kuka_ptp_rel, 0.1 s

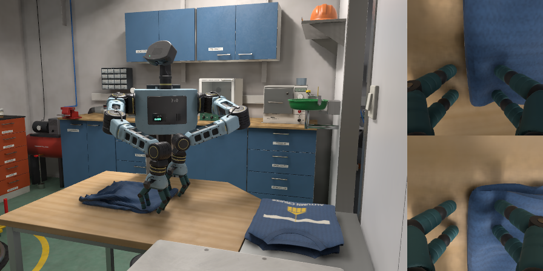R joints 79 8 -99 48 -94 82 -18, 564 -101 19, -7 -12 -99, -49 -86 14, 45, tips 19 -30 131, 19 31 131, -19 31 131, -19 -30 131. L joints 80 21 -105 99 -97 67 -41, 393 0 19, -7 -12 -99, -49 -86 14, 44, tips 19 30 131, 19 -30 131, -19 -30 131, -19 30 131. Torso joints 712. Base. Camera 1816 -161 493, -97 20 -16, 20 98 0

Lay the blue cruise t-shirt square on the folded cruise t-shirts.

R: PTP_REL {A1 -0.12, A2 -0.55, A3 -0.10, A4 -1.03, A5 0.14, A6 0.50, A7 -0.51}
R: GRIP(38.3)
R: SET_thumb({thumb_x 0.0, thumb_y 4.7, thumb_z 0.0})
R: SET_index({index_x 0.0, index_y -5.0, index_z -0.1})
R: SET_middle({middle_x 0.0, middle_y -4.5, middle_z 0.0})
R: SET_ring({ring_x 0.0, ring_y 4.7, ring_z 0.0})
L: PTP_REL {A1 -0.22, A2 0.04, A3 0.23, A4 -0.31, A5 0.51, A6 -0.14, A7 -0.57}
L: GRIP(38.4)
L: SET_thumb({thumb_x 0.0, thumb_y -4.3, thumb_z 0.0})
L: SET_index({index_x 0.0, index_y 5.5, index_z -0.1})
L: SET_middle({middle_x 0.0, middle_y 5.6, middle_z -0.1})
L: SET_ring({ring_x 0.0, ring_y -5.0, ring_z 0.0})
